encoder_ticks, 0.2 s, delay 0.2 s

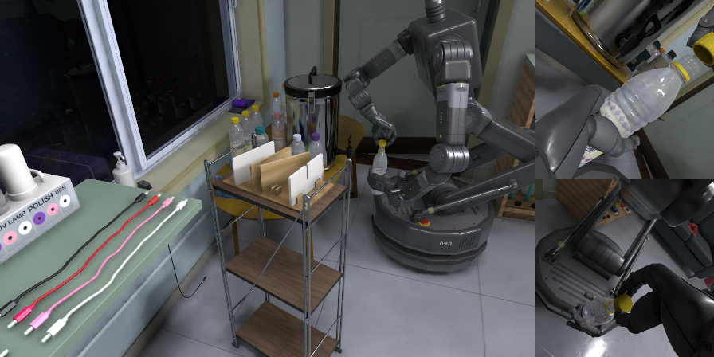R joints 70 3 -86 98 89 -94 -85, 266 69 575, 1 0 -100, -100 2 -1, 23, tips 14 28 124, 23 65 125, 6 68 125, -10 43 56, -22 42 51. L joints 17 30 -67 64 8 55 94, 259 29 422, -19 -98 0, -98 19 -2, 25, tips 18 -20 125, 23 -73 127, 6 -48 117, -12 -53 118, -28 -90 109. Torso joints 98. Base. Camera 531 1556 1278, 13 -85 -51, -99 -12 -6
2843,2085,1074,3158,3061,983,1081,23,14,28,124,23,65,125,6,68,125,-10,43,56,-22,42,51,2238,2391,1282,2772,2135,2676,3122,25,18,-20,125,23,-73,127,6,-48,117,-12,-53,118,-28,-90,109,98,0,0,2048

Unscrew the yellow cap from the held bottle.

2836,2163,1120,3252,3011,1052,1202,9,15,45,119,23,57,123,6,58,122,-10,43,56,-21,42,51,2267,2374,1266,2738,2148,2624,3184,11,16,-27,125,23,-71,127,5,-44,114,-12,-50,117,-28,-89,109,98,0,0,2048
